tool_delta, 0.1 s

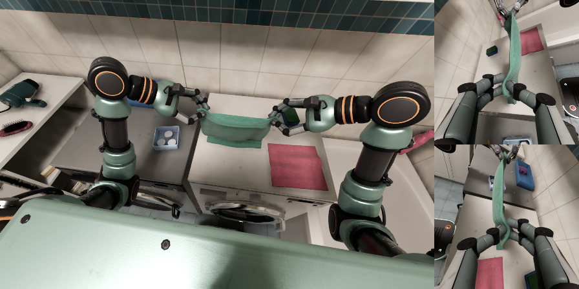R 169 348 311, -66 63 41, 12 -46 88, 0, tips 0 -7 142, 12 7 145, -12 8 145. L -44 347 341, 75 63 22, -12 45 -88, 0, tips 0 6 142, 12 -10 146, -12 -10 144. Base. Head 9 57. Camera 1482, 0 84 54, 100 0 0

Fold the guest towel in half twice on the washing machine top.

R533504469500507501500t500521488i500481491m500485493 L532496469499507500500t500482489i500519490m500514493 E499500
